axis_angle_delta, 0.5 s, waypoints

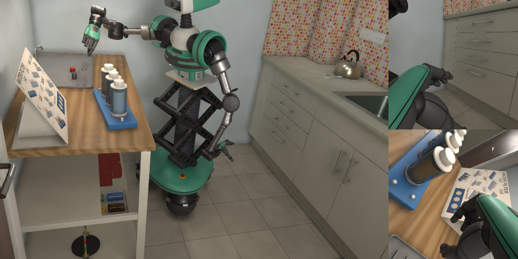R 551 -171 1045, 33 -13 -93, 40 92 1, 25, tips 15 19 125, 15 74 126, 6 43 75, -10 40 66, -22 39 59. L -112 350 508, -77 31 -55, 60 63 -48, 96, tips 15 12 123, 21 -106 124, 4 -106 125, -13 -107 122, -28 -104 102. Base. Camera 1288 1376 1532, -63 -62 -47, -74 66 12

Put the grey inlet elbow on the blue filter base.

right position: 0.3 -9.2 -10.6; rotation: 0.04 -0.28 0.96 34.8; thumb: 0.0 0.0 0.0; index: 0.0 0.0 0.0; middle: 0.0 0.0 0.0; ring: 0.0 0.0 0.0; little: 0.0 0.0 0.0
left position: 0.0 0.0 0.0
base: 0.0 0.0 0.0
